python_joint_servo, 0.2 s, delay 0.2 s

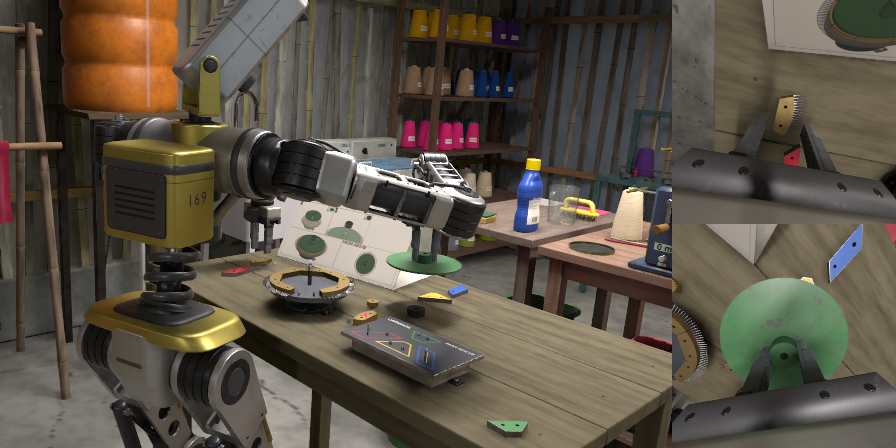R joints 67 52 -61 91 -104 100 -6, 480 -299 132, 0 0 -100, 65 -76 0, 34. L joints 86 31 -104 71 -88 73 -159, 539 201 51, 0 0 -100, -32 -95 0, 49. Torso joints 412. Base. Camera -916 -807 534, 86 46 -22, 48 -87 6
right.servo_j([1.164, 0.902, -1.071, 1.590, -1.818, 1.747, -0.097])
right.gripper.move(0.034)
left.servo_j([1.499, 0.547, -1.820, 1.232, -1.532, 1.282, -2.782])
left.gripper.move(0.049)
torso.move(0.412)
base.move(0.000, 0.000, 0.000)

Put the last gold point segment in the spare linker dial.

right.servo_j([1.165, 0.902, -1.070, 1.591, -1.817, 1.748, -0.097])
right.gripper.move(0.024)
left.servo_j([1.444, 0.521, -1.829, 1.181, -1.551, 1.233, -2.807])
